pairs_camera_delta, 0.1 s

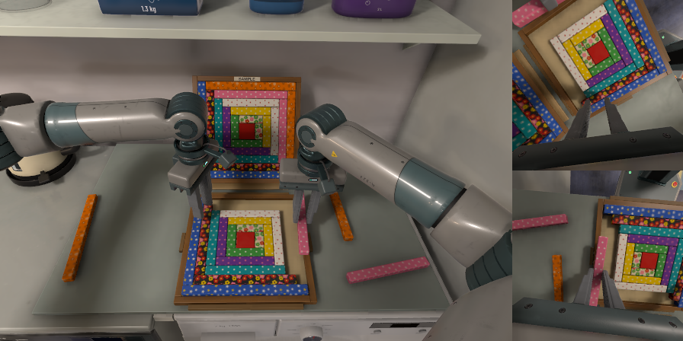R 110 110 706, -2 71 70, -100 -5 2, 21. L -129 88 719, -2 71 70, -37 65 -67, 33. Base. Camera 1492, 2 -72 -70

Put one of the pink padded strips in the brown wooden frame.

R: position x=-27 y=+22 z=-18 rotation rx=-0.5 ry=-2.9 rz=-2.1 grip=-11 | L: position x=-94 y=+6 z=-12 rotation rx=-1.1 ry=+13.3 rz=+13.5 | base forward=+0 left=+0 turn_left=+0.0
